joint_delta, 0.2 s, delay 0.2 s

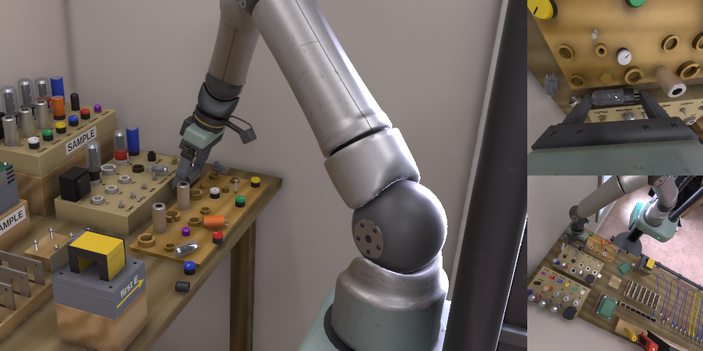R joints 31 44 -17 94 46 40 101, 525 -372 42, 34 6 -94, -3 100 5, 87. Torso joints 484. Camera -54 745 660, 31 -84 -44, -93 -36 3

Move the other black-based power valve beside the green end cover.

R490468486500483530519498
